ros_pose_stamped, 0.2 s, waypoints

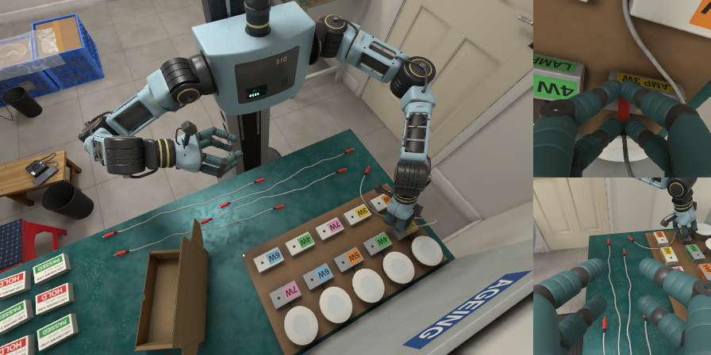R 323 -198 320, 9 91 -39, 99 -11 -1, 27, tips 19 -21 131, 19 22 131, -19 22 131, -19 -21 131. L 625 212 60, 36 10 -93, -26 97 0, 0, tips 19 4 132, 19 -7 132, -19 -7 131, -19 9 131. Base. Camera 654 -277 816, -41 22 -88, 44 90 2
right_pose: {position: {x: 0.3232, y: -0.1984, z: 0.3197}, orientation: {x: -0.624, y: -0.555, z: -0.406, w: 0.372}}
right_gripper: {position: 0.0269}
right_thumb: {thumb_x: 0.0186, thumb_y: -0.0214, thumb_z: 0.1312}
right_index: {index_x: 0.0186, index_y: 0.0217, index_z: 0.1308}
right_middle: {middle_x: -0.0186, middle_y: 0.0217, middle_z: 0.1308}
right_ring: {ring_x: -0.0186, ring_y: -0.0215, ring_z: 0.1308}
left_pose: {position: {x: 0.6253, y: 0.2117, z: 0.0602}, orientation: {x: -0.129, y: 0.973, z: 0.024, w: 0.189}}
left_gripper: {position: 0.0000}
left_thumb: {thumb_x: 0.0186, thumb_y: 0.0044, thumb_z: 0.1319}
left_index: {index_x: 0.0186, index_y: -0.0071, index_z: 0.1324}
left_middle: {middle_x: -0.0186, middle_y: -0.0066, middle_z: 0.1308}
left_ring: {ring_x: -0.0186, ring_y: 0.0094, ring_z: 0.1307}
base: {forward: 0.0000, left: 0.0000, turn_left: 0.000}

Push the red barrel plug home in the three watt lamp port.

right_pose: {position: {x: 0.3261, y: -0.1975, z: 0.3193}, orientation: {x: -0.624, y: -0.555, z: -0.405, w: 0.373}}
right_gripper: {position: 0.0276}
right_thumb: {thumb_x: 0.0186, thumb_y: -0.0217, thumb_z: 0.1313}
right_index: {index_x: 0.0186, index_y: 0.0220, index_z: 0.1309}
right_middle: {middle_x: -0.0186, middle_y: 0.0220, middle_z: 0.1309}
right_ring: {ring_x: -0.0186, ring_y: -0.0219, ring_z: 0.1309}
left_pose: {position: {x: 0.6270, y: 0.2138, z: 0.0624}, orientation: {x: -0.129, y: 0.975, z: 0.023, w: 0.179}}
left_gripper: {position: 0.0157}
left_thumb: {thumb_x: 0.0186, thumb_y: 0.0194, thumb_z: 0.1309}
left_index: {index_x: 0.0186, index_y: -0.0191, index_z: 0.1304}
left_middle: {middle_x: -0.0186, middle_y: -0.0196, middle_z: 0.1308}
left_ring: {ring_x: -0.0186, ring_y: 0.0194, ring_z: 0.1307}
base: {forward: 0.0001, left: 0.0000, turn_left: 0.000}
